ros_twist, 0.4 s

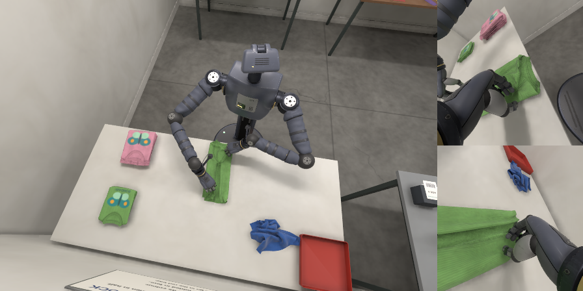R 590 -44 49, 1 1 -100, 42 91 1, 18, tips 15 31 124, 21 63 125, 4 65 125, -12 63 122, -28 65 110. L 325 5 55, 0 0 -100, -38 93 0, 22, tips 15 -29 124, 21 -65 125, 4 -65 125, -13 -63 122, -28 -65 110. Base. Camera 857 113 1298, -39 -15 -91, -37 93 1

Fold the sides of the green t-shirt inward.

right_twist: {linear: {x: -0.010, y: -0.014, z: -0.044}, angular: {x: -0.01, y: 0.00, z: -0.09}}
right_gripper: {position: 0.016}
right_thumb: {thumb_x: 0.000, thumb_y: 0.003, thumb_z: 0.001}
right_index: {index_x: 0.000, index_y: -0.007, index_z: -0.001}
right_middle: {middle_x: 0.000, middle_y: -0.002, middle_z: 0.000}
right_ring: {ring_x: 0.000, ring_y: 0.000, ring_z: 0.000}
right_little: {little_x: 0.000, little_y: 0.000, little_z: 0.000}
left_twist: {linear: {x: -0.001, y: -0.030, z: -0.052}, angular: {x: 0.00, y: 0.00, z: 0.00}}
left_gripper: {position: 0.015}
left_thumb: {thumb_x: 0.000, thumb_y: -0.006, thumb_z: -0.001}
left_index: {index_x: 0.000, index_y: 0.003, index_z: 0.000}
left_middle: {middle_x: 0.000, middle_y: 0.001, middle_z: 0.000}
left_ring: {ring_x: 0.000, ring_y: 0.004, ring_z: 0.000}
left_little: {little_x: 0.000, little_y: 0.004, little_z: 0.000}
cmd_vel: {linear: {x: 0.000, y: 0.000}, angular: {z: 0.000}}
